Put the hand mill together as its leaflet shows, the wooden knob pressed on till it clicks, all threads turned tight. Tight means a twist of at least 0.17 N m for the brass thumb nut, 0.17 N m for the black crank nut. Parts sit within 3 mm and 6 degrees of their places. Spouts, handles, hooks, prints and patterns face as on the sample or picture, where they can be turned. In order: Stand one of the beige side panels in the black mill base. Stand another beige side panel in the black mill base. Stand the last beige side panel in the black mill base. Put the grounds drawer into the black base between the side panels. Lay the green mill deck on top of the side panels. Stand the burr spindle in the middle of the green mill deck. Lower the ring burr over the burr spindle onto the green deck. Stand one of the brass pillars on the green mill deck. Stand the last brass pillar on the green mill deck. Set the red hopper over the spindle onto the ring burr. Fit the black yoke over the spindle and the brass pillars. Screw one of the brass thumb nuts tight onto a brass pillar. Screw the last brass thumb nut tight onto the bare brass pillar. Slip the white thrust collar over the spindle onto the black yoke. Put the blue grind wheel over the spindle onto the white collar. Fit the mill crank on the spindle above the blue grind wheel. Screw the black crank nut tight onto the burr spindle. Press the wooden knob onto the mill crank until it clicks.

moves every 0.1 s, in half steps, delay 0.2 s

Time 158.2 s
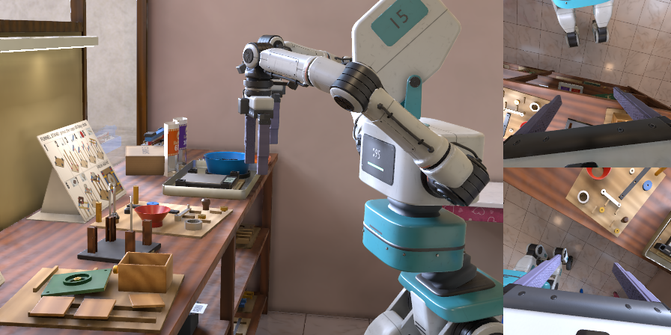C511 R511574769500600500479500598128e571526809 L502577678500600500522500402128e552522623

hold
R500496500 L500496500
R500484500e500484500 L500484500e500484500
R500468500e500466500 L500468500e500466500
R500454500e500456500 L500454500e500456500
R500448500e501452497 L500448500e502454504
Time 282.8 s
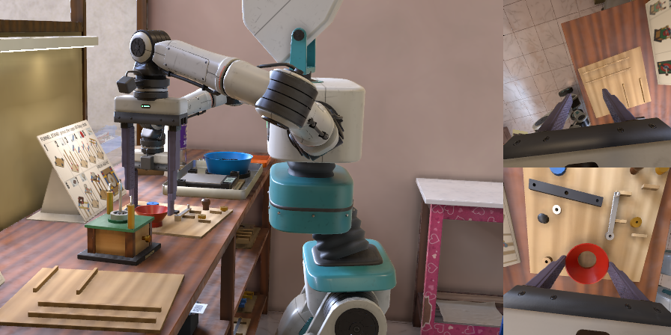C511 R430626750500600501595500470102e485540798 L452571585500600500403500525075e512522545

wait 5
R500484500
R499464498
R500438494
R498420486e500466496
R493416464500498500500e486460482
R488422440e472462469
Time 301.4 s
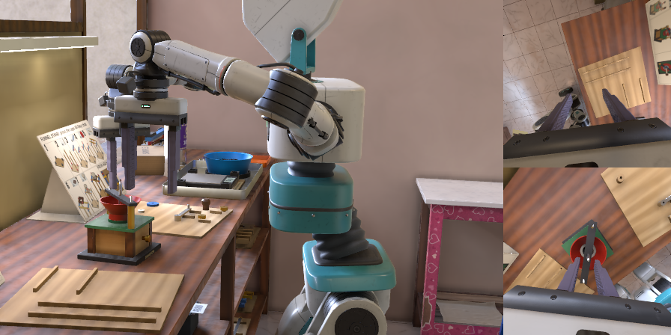C511 R420591684500600500586500551035e459525749 L452571585500600500403500525075e512522545

R518474533502502499500
R530502555e518490559
R539518577
R546524589
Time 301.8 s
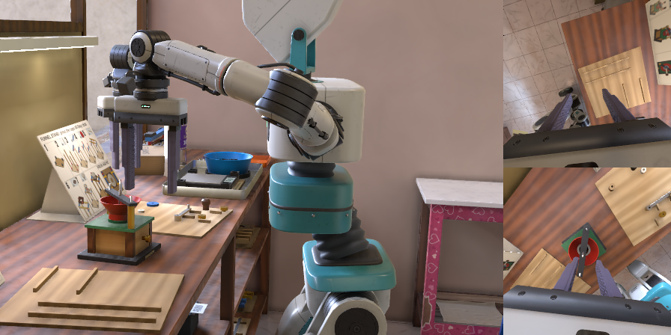C511 R423581689500600500586500551043e461520752 L452571585500600500403500525075e512522545

R549528592500502500500
R551528591
R551528591
R550528594
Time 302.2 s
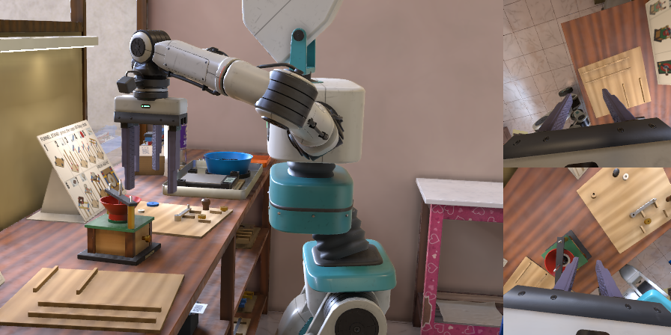C511 R433587709499600500587501550043e468521772 L452571585500600500403500525075e512522545

R550528594501502497500e567518582
R549526592
R549526592
R550528594
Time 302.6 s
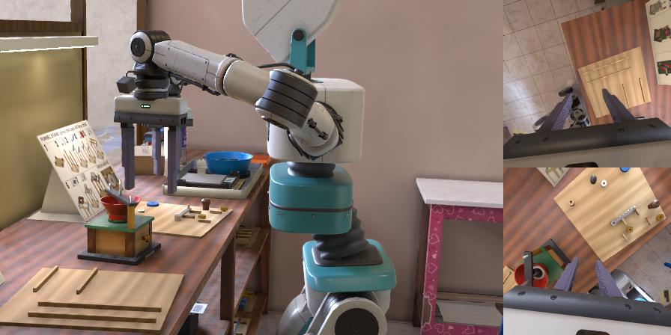C511 R444593729499600500587500549043e481526791 L452571585500600500403500525075e512522545

R550528594500502500500
R549528592
R549526592502502499500
R549526592
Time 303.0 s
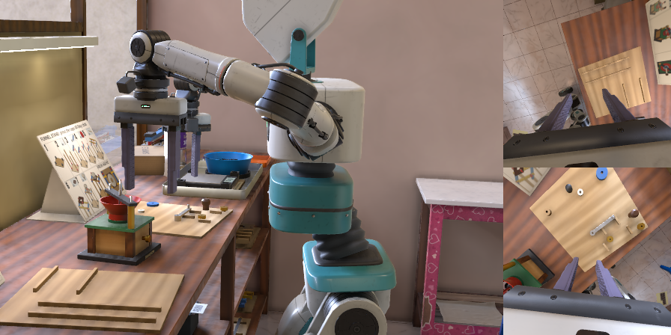C511 R455599749499600499588501548043e500534806 L452571585500600500403500525075e512522545

R549528592501502497500
R550528594
R548526595
R548528593502502499500e598538496
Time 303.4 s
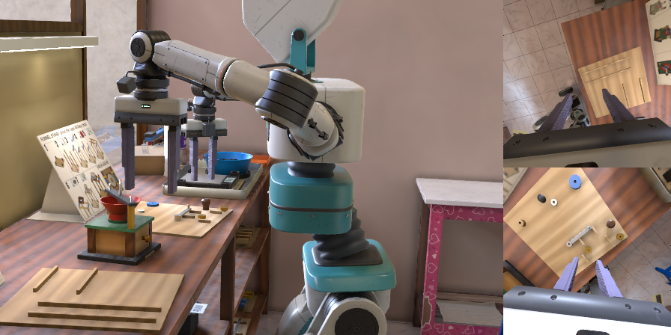C511 R466605770500600500588500547043e523543814 L452571585500600500403500525075e512522545

R548532588
R542540580
R532554560
R519562535
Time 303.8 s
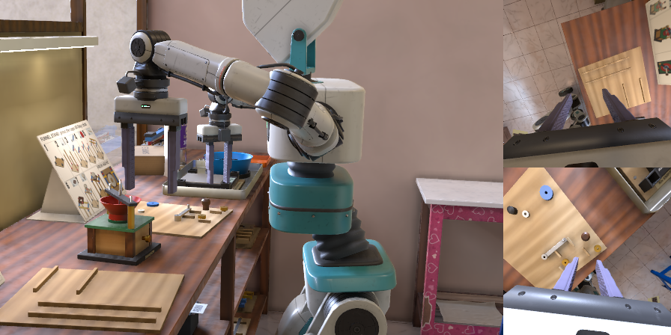C511 R476612790500600499589500546043e545551814 L452571585500600500403500525075e512522545

R509554516e516508496
R502538504501502502500
R498518501501502502500
R500506500
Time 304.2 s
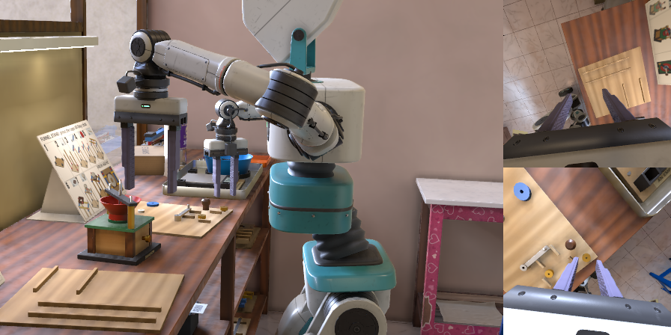C511 R480624796500600500589500546043e553553812 L452571585500600500403500525075e512522545

hold
hold
R500510500
R497522499
R497530499
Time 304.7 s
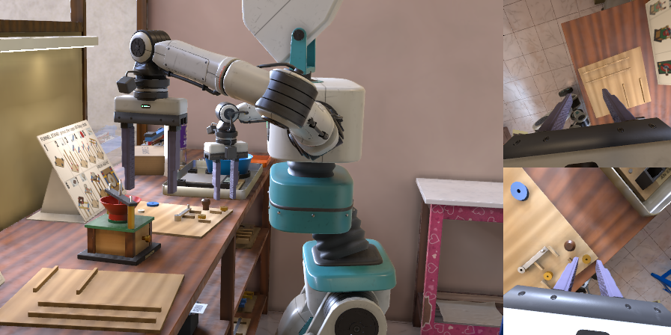C511 R480625796500600500589500546043e554553812 L452571585500600500403500525075e512522545

R500532500
R500528500
R500520500
R500510500
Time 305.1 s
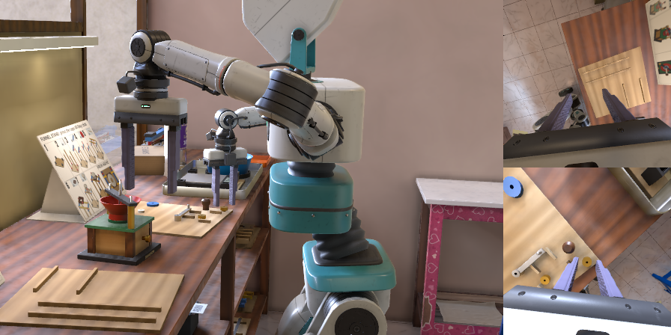C511 R480631796500600500589500546043e552553812 L452571585500600500403500525075e512522545

hold
hold
R500500500500500500468
hold
hold
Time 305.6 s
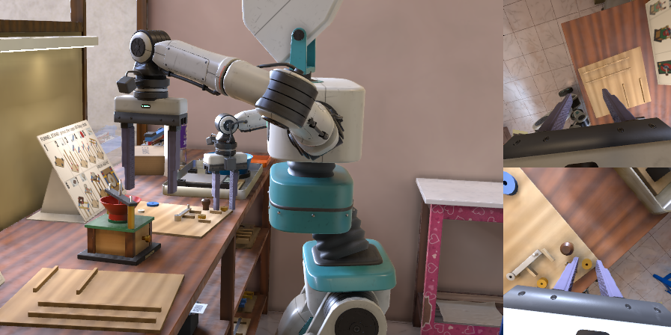C511 R480634796500600500589500546043e552552812 L452571585500600500403500525075e512522545

hold
hold
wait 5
R499482498500498500500
R499464498500496500500
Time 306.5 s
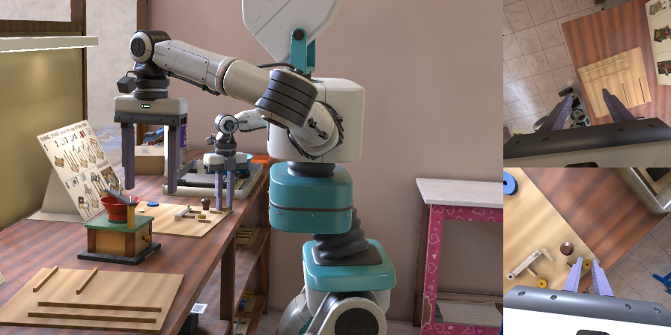C511 R480634796500600500589500546023e552552812 L452571585500600500403500525075e512522545

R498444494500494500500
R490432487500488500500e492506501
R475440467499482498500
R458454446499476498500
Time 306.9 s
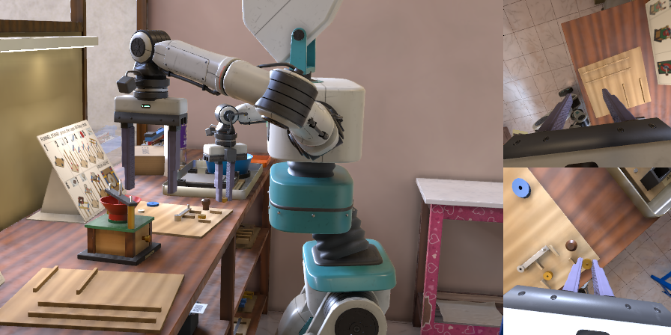C511 R479627796499600500588501548023e553552812 L452571585500600500403500525075e512522545

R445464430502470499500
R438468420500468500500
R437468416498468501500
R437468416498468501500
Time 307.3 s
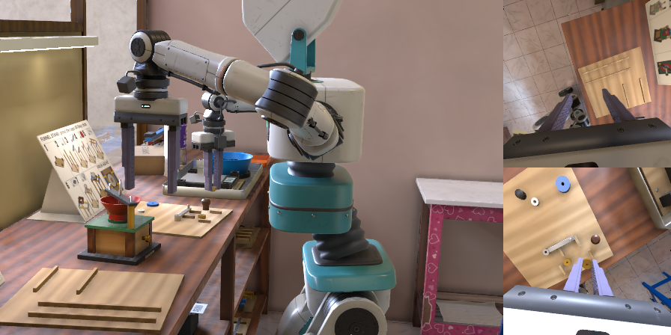C511 R469615783500600501576499565022e540549814 L452571585500600500403500525075e512522545

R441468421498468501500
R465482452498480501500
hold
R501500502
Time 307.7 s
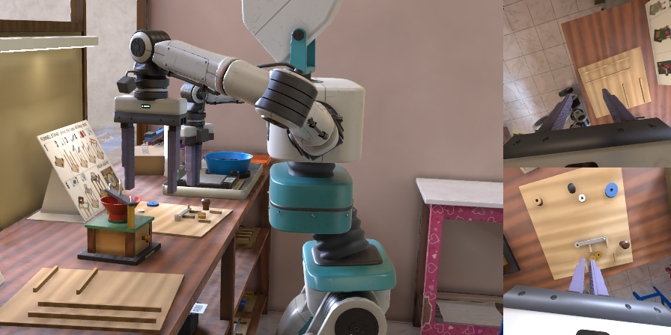C511 R456608766500600500558500581011e517541813 L451571585500600500403500525075e512522545

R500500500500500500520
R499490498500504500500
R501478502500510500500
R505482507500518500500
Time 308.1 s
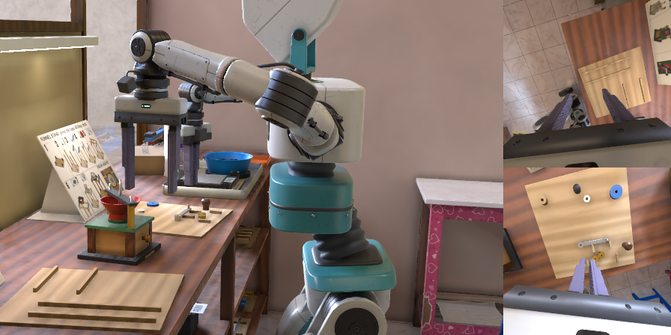C511 R456608765500600500558500582011e515541812 L452571585500600500403500525075e512522545

R508498510500526500500
R510514513500532500500
R511524517500536500500
R514528518500538500500
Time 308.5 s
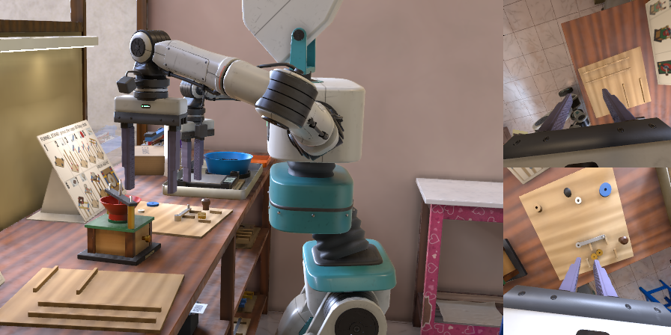C511 R457605766500600500570500571031e516541813 L452571585500600500403500525075e512522545

R513528516500538500500
R511528517500538500500
R512530519500536500500
R514528518500536500500
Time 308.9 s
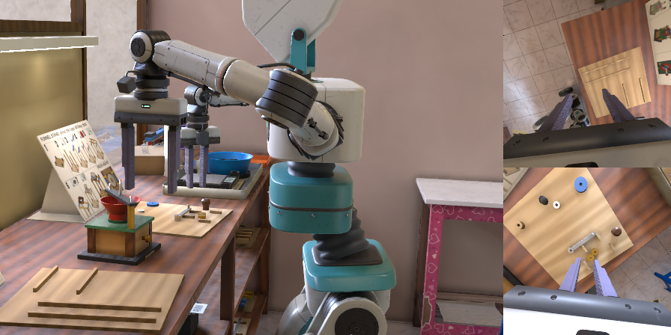C511 R460611770500600500587500548031e521543814 L452571585500600500403500525075e512522545

R513528516500538500500
R511532515500536500500
R510536513500534500500
R506534510500526500500
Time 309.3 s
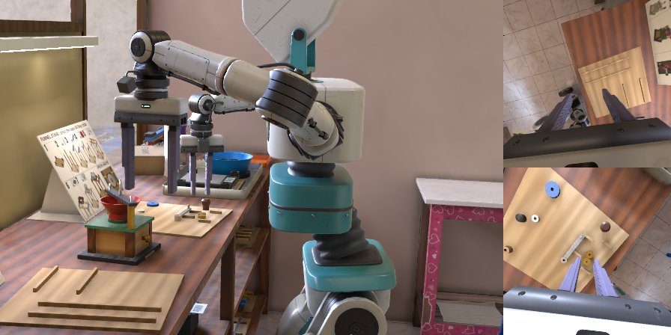C511 R463618774500600500598500522031e525545814 L452571585500600500403500525075e512522545

R504530505500514500500
R500518500501506502500
R500506500
R500500500500500500500
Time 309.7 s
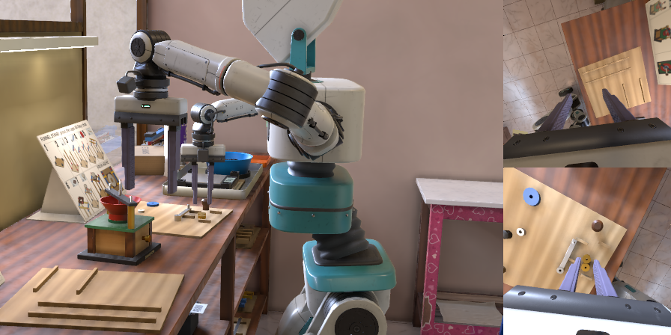C511 R464625776500600500600500506031e527546814 L452571585500600500403500525075e512522545

R500500500
hold
R499508498
R499520498
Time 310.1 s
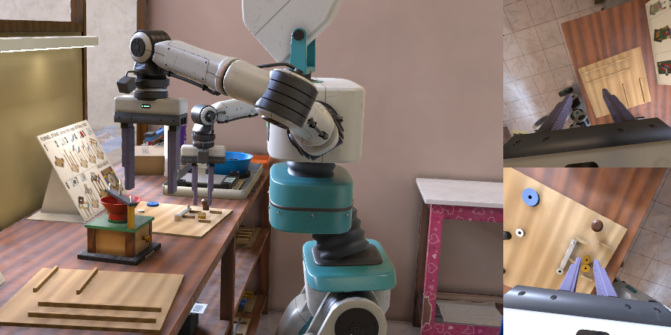C511 R464625776500600500600500505031e527546814 L452571585500600500403500525075e512522545

R500530500
R498532501
R498528501
R500522500
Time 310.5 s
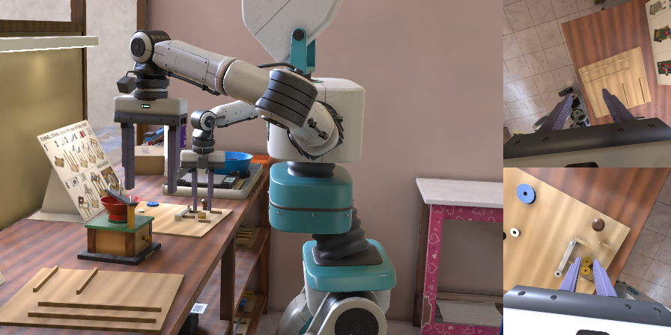C511 R464630776500600500600500505031e526546814 L452571585500600500403500525075e512522545

R500512500
hold
hold
R500500500500500500480
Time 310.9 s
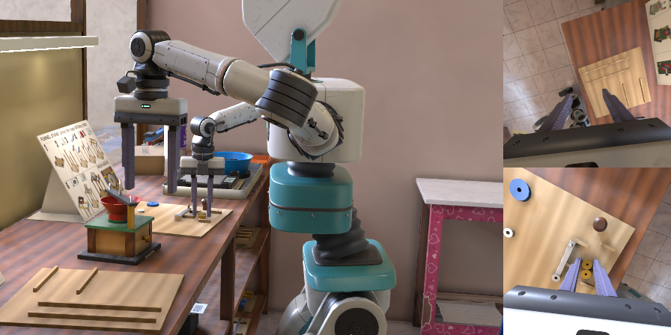C511 R464634776500600500600500505031e525547814 L452571585500600500403500525075e512522545

hold
hold
hold
hold
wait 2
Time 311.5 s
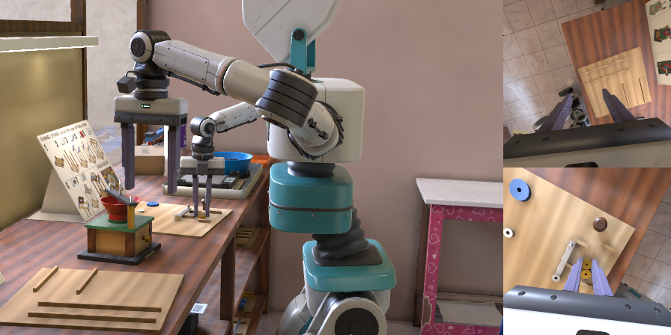C511 R464634776500600500600500505022e525547814 L452571585500600500403500525075e512522545

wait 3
R500484500
R499466498500496500500
R498446494500492500500
R494432492500486500500
R481438475499478498500
R466452456499472498500e442480492
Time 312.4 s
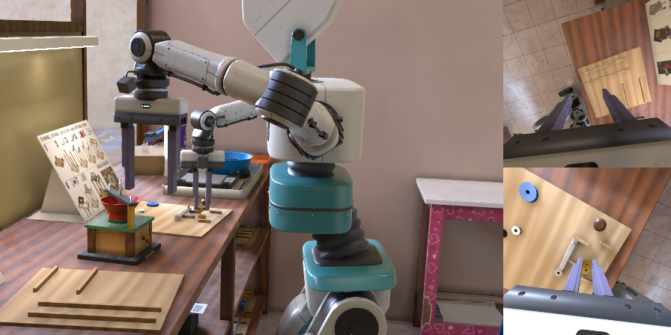C511 R463627775499600500600501508022e526546814 L452571585500600500403500525075e512522545

R456462442500466500500e425472486 Le501496502
R452466438500464500500
R450466437500464500500
R451468434500464500500
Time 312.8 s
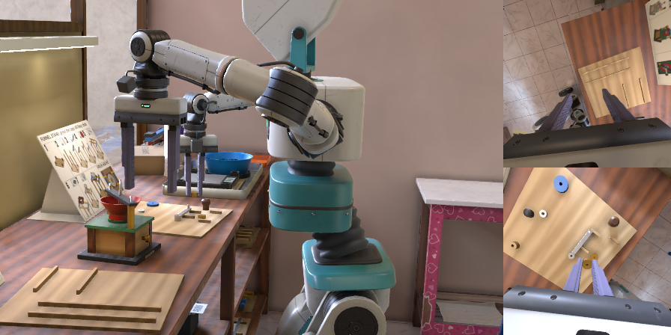C511 R457615767500600500596500529022e516542813 L452571585500600500403500525075e512521545

R451468436498464501500
R451468436498464501500
R451466436498464501500
R451468436500464500500
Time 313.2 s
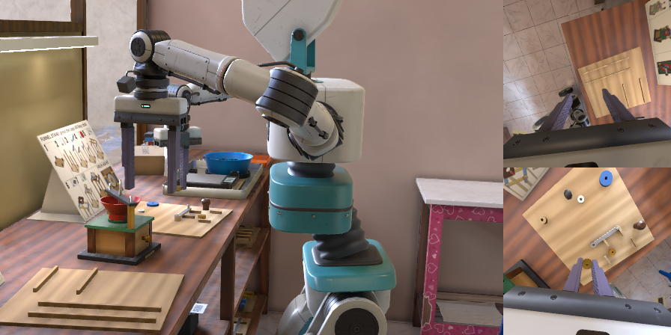C511 R446608752501600500584499554022e499537806 L452571585500600500403500525075e512521545

R450468437501464502500
R451468436499464503500
R451466434498464501500e448476444
R451466436500464500500
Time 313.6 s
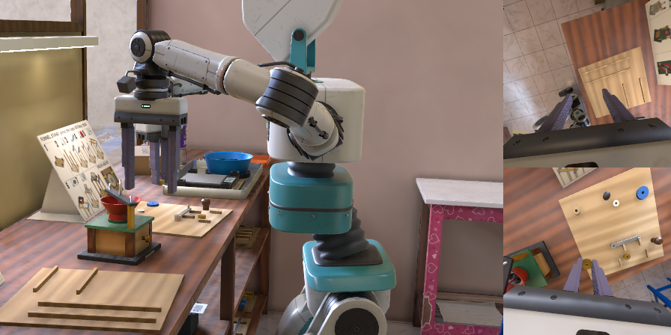C511 R435601738501600500566499575022e484532795 L452571585500600500403500525075e512521545

R450466437501464502500
R450466437499464503500
R451468436498462501500
R451468436500464500500
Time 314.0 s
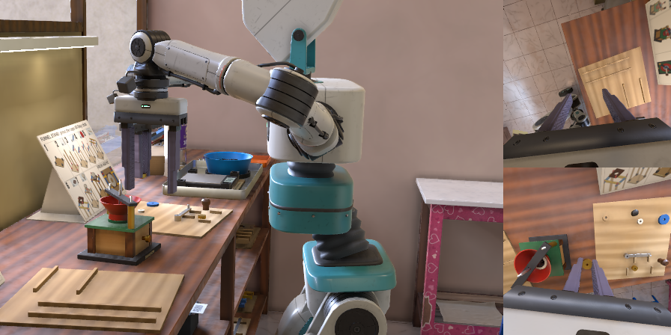C511 R425593724501600500543499590022e472528782 L452571585500600500403500525075e512522545

R453470439501466502500
R457476444499468503500
R467498457499472503500
R478522474501478502500
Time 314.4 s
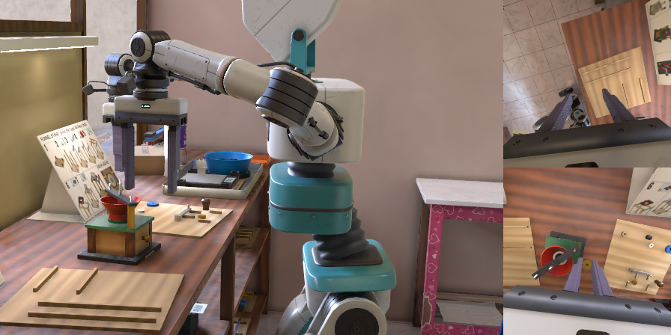C511 R414586710501600500517500599022e464526765 L452571585500600500403500525075e512522545

R488532488500486500500
R497530497500494500500
R500520500
hold
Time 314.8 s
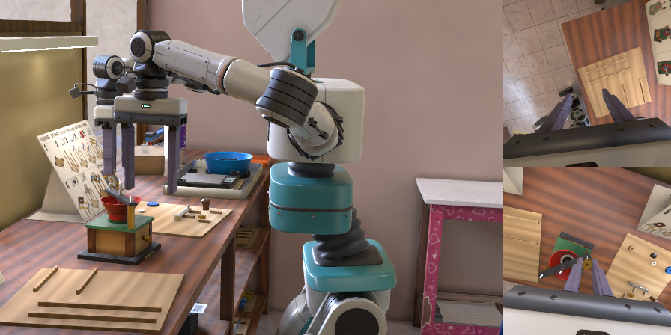C511 R409589703501600500500500600022e461528757 L452571585500600500403500525075e512522545

hold
hold
R500502500
R500506500
R500508500
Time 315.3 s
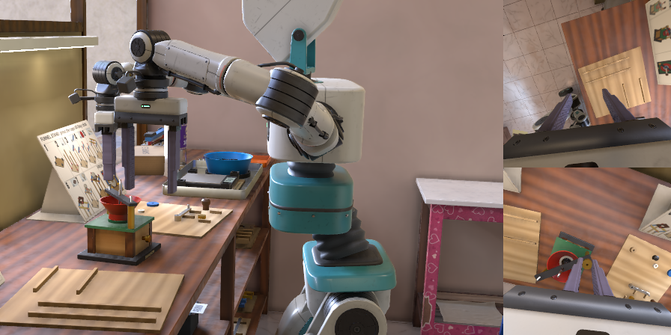C511 R409592703501600500499500600022e460529758 L452571585500600500403500525075e512522545

R500510500
R500510500498500501500
R500510500
R501510502
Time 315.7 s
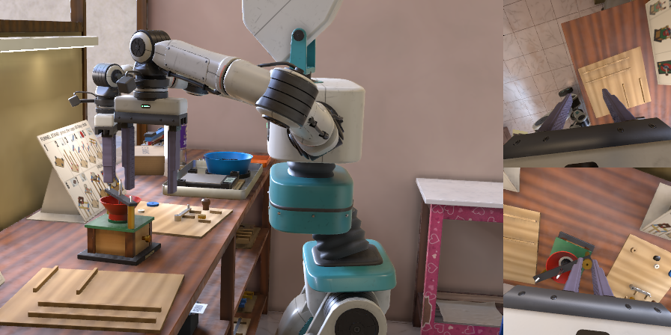C511 R409593703501600500499500600022e460530758 L452571585500600500403500525075e512522545

R501510502
R500508500
R500508500
R500506500
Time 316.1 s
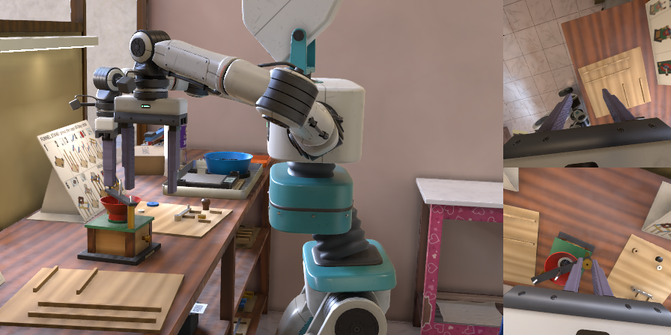C511 R409596703500600499499501600022e460531759 L452571585500600500403500525075e512522545

R500504500
hold
hold
R500502500502544499500e500492496
R500502500502588499500
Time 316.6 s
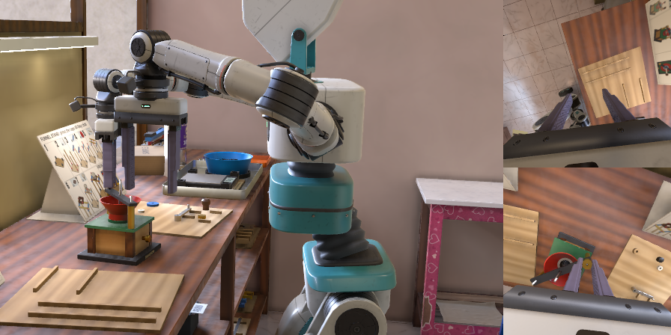C511 R409597703500600499499501600022e460531759 L452571585500600500403500525075e512522545

R500502500500604500500
R500502500500604500500
R500502500501604497500
R500502500501604497500e502488495
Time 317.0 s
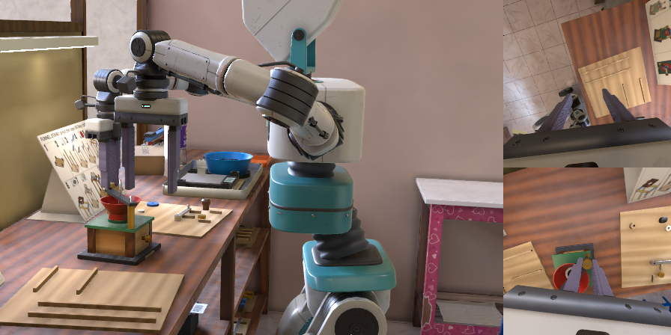C511 R409597703500600499558501582022e460530759 L452571585500600500403500525075e512521545

R500502500500604500500
R500502500500606500500
R500502500499606498500
R500502500500604500500
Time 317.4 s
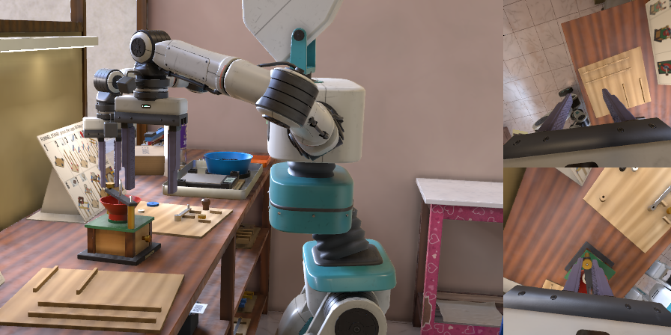C511 R409597703500600500599500517022e461528758 L452571585500600500403500525075e512522545

R500502500502604499500
R500502500499606498500e501484493
R500502500499606498500
R500502500500604500500
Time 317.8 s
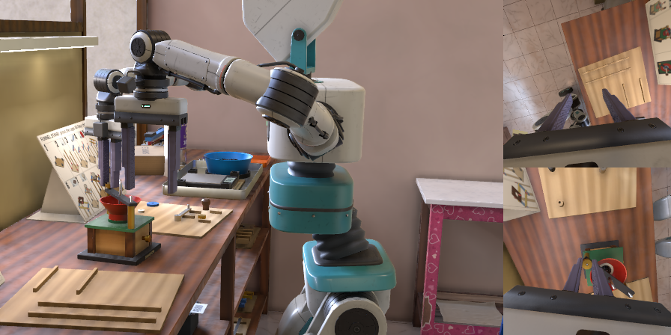C511 R409597703500600500587500450022e461526758 L452571585500600500403500525075e512522545

R500502500500604500500
R500502500499606498500
R500502500499606498500
R500502500500604500500
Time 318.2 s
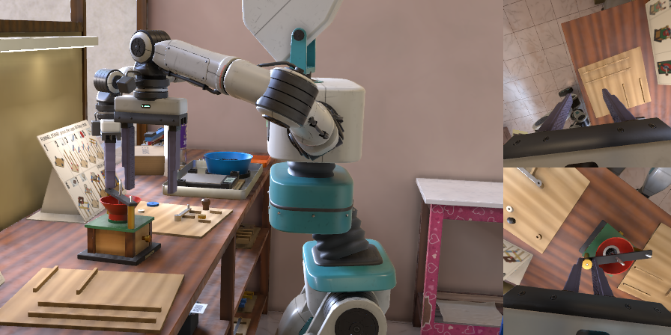C511 R409597703500600500515500401022e462523757 L452571585500600500403500525075e512521545

R500502500500604500500
R500502500499606498500
R500502500499606498500e504480490
R500504500500604500500
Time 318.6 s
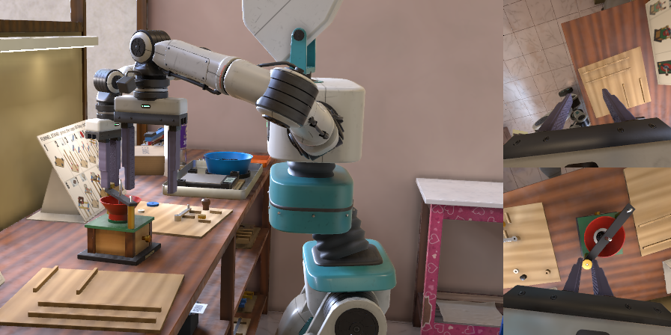C511 R409597703500600500440500420022e462521756 L452571585500600500403500525075e512521545

R500504500502604499500
R500504500501604497500
R500504500500604500500
R500504500500598500512
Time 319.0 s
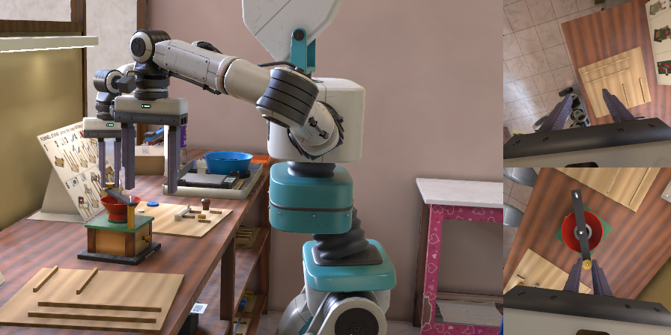C511 R409597703500600500401500486022e463517754 L452571585500600500403500525075e512521545

R500502500499562498500
R500500500500514500500
R500500500500456500500
R500498500500412500500
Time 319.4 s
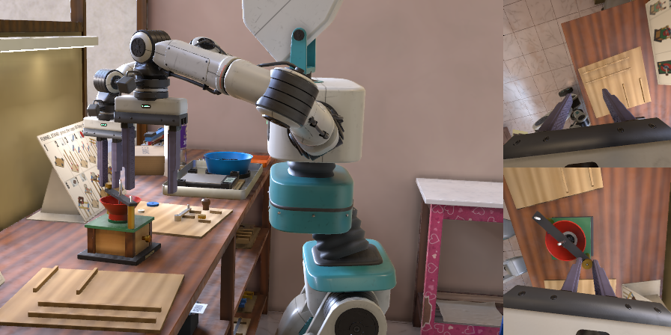C511 R409597703500600500409500541034e464514752 L452571585500600500403500525075e512521545

R500500500500394500500
R500500500500392500500
R500500500500392500500
R501500502500390500500
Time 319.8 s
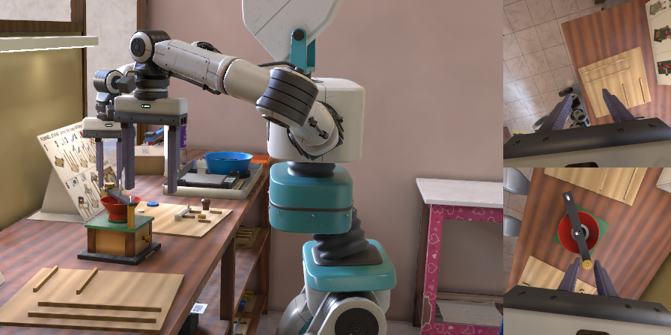C511 R409597703500600500401500489034e463517754 L452571585500600500403500525075e512521545

R500500500501390502500
R500500500501390502500e498508505
R500500500500392500500
R500500500500392500500
